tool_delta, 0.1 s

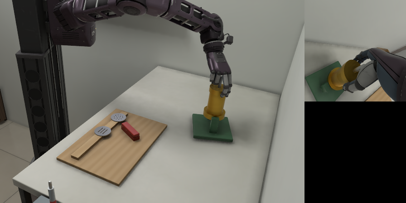R 240 407 826, 0 100 0, 29 0 -96, 61, tips 13 2 104, 20 77 105, 5 76 106, -8 34 48, -18 34 44. Base. Camera 569, 3 49 87, 100 -6 0

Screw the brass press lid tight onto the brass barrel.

R500499501500500439507t500496500i500503500m500504500r500500502l500499502 B500500500
